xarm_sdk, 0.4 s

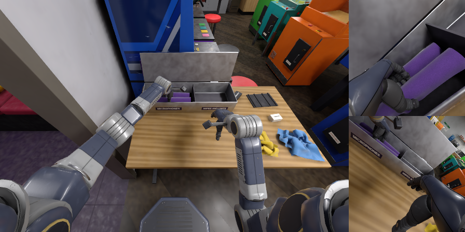R 456 -194 133, 8 0 -100, 100 0 8, 96, tips 15 -13 123, 21 106 124, 4 106 125, -13 107 121, -28 105 102. L 726 28 46, 2 0 -100, -99 12 -2, 42, tips 17 -6 125, 22 -63 127, 4 -63 128, -12 -61 121, -28 -52 109. Base. Head 0 52. Camera 109 0 659, 61 0 -79, 0 -100 0
right.set_servo_cartesian([456.0, -194.0, 133.0, 175.2, 0.0, 89.9])
right.set_gripper_position(850)
right.move_thumb(15.2, -12.5, 122.9)
right.move_index(21.1, 106.0, 124.0)
right.move_middle(3.7, 106.5, 125.2)
right.move_ring(-12.9, 106.6, 121.3)
right.move_little(-28.2, 104.6, 102.1)
left.set_servo_cartesian([726.2, 28.2, 46.3, -178.8, 0.0, -96.8])
left.set_gripper_position(371)
left.move_thumb(16.6, -6.0, 124.5)
left.move_index(22.5, -63.1, 127.0)
left.move_middle(3.5, -62.6, 128.5)
left.move_ring(-12.3, -61.0, 121.4)
left.move_little(-27.9, -51.9, 108.9)
base.move(0.0, 0.0, 0.0)
head.move(0.1, 52.0)

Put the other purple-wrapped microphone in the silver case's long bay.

right.set_servo_cartesian([456.2, -193.9, 132.7, 175.2, 0.0, 89.9])
right.move_thumb(15.1, -12.6, 123.2)
right.move_index(21.1, 106.3, 124.5)
right.move_middle(3.5, 106.8, 125.9)
right.move_ring(-12.6, 107.1, 121.4)
right.move_little(-28.1, 104.8, 102.3)
left.set_servo_cartesian([726.6, 28.7, 43.3, -179.0, -0.1, -96.8])
left.set_gripper_position(238)
left.move_thumb(17.0, -43.7, 118.3)
left.move_index(19.8, -43.0, 120.0)
left.move_middle(4.2, -47.2, 121.8)
left.move_ring(-12.1, -58.6, 120.6)
left.move_little(-27.9, -51.9, 109.2)
base.move(0.1, 0.1, 0.0)
